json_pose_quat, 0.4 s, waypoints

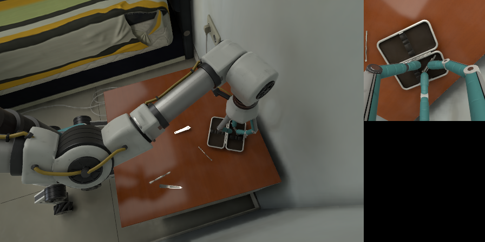R 734 -236 31, 0 0 -100, 99 12 0, 15, tips 0 -14 199, 12 7 199, -12 7 199. Base. Camera 557 -441 702, 3 40 -92, 95 -30 -10
{"arm": {"position": [0.734, -0.236, 0.031], "rotation": [0.000, -0.665, -0.747, -0.001], "gripper": 0.015, "thumb": [0.000, -0.014, 0.199], "index": [0.012, 0.007, 0.199], "middle": [-0.012, 0.007, 0.199]}, "base": [0.000, 0.000, 0.000]}

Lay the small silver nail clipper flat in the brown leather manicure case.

{"arm": {"position": [0.738, -0.236, 0.025], "rotation": [-0.003, -0.655, -0.755, 0.001], "thumb": [0.000, -0.014, 0.200], "index": [0.011, 0.007, 0.199]}}
